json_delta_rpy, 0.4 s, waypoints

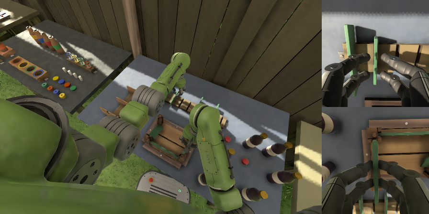R 329 -45 154, 0 1 -100, 20 98 1, 1, tips 18 -8 146, 18 9 146, -18 9 146, -18 -8 146. L 646 103 80, -1 0 -100, -21 -98 0, 18, tips 19 17 147, 18 -17 146, -18 -17 146, -18 17 147. Base. Camera 98 21 794, 49 16 -85, 32 -95 0

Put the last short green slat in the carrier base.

{"right": {"position": {"x": 2.5, "y": -1.6, "z": -11.7}, "rotation": {"roll": 1.0, "pitch": 3.6, "yaw": 0.5}, "grip": 0.00, "thumb": {"thumb_x": 0.0, "thumb_y": 23.0, "thumb_z": -13.9}, "index": {"index_x": 0.0, "index_y": -34.0, "index_z": -22.0}, "middle": {"middle_x": 0.0, "middle_y": -30.0, "middle_z": -18.0}, "ring": {"ring_x": 0.0, "ring_y": 28.0, "ring_z": -17.0}}, "left": {"position": {"x": -4.9, "y": 0.6, "z": -13.5}, "rotation": {"roll": 0.0, "pitch": -0.1, "yaw": -0.1}, "thumb": {"thumb_x": 0.0, "thumb_y": 0.1, "thumb_z": 0.0}, "index": {"index_x": 0.0, "index_y": 0.1, "index_z": 0.0}, "middle": {"middle_x": 0.0, "middle_y": -0.1, "middle_z": 0.0}, "ring": {"ring_x": 0.0, "ring_y": 0.1, "ring_z": 0.0}}, "base": {"forward": 0.1, "left": 0.0, "turn_left": 0.0}}
